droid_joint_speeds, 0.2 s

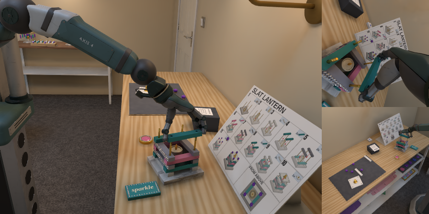R joints -84 49 70 17 -32, 149 738 158, 34 14 -93, -32 95 3, 96, tips 15 -20 119, 21 113 121, 4 111 123. Torso joints 615. Base. Camera 832 569 545, -91 12 -39, 11 99 5

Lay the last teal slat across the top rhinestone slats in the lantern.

[0.00, 0.01, 0.00, 0.00, -0.02, 0.00, 0.000, 0.000, 0.000, 0.000, 0.000, 0.000, 0.000, 0.000, 0.000, 0.000, 0.000, 0.000, 0.00]
